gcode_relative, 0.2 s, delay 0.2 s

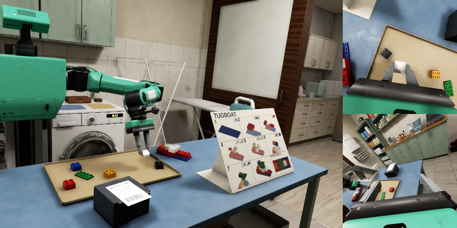R 569 -209 227, 83 48 -27, 39 -86 -33, 110. L 630 329 84, 36 5 -93, 15 -99 0, 31. Base. Camera 1438 -189 431, -77 61 -20, 61 79 8

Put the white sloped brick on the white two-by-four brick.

T2 G91 G1 X-7.6 Y46.2 Z2.5 A-0.1 B0.0 C3.2 S0.0
